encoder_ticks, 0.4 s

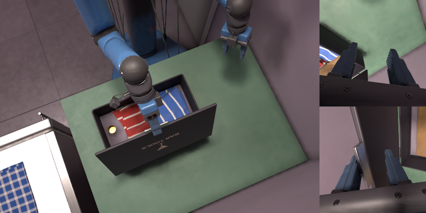R joints -9 5 132 -5 -100 -85, 525 -165 399, 61 1 -79, -79 -2 -61, 43. L joints 0 -19 141 0 -102 -50, 362 219 297, 34 1 -94, 71 65 26, 54. Torso joints 842. Base. Camera 674 -207 1339, -21 8 -97, 37 93 0
1948,2107,3550,1995,915,1085,43,2052,1829,3653,2044,890,1484,54,842,0,0,2048

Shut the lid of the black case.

1927,1969,3633,1978,1011,1105,43,2052,1829,3653,2044,890,1485,54,842,0,0,2048
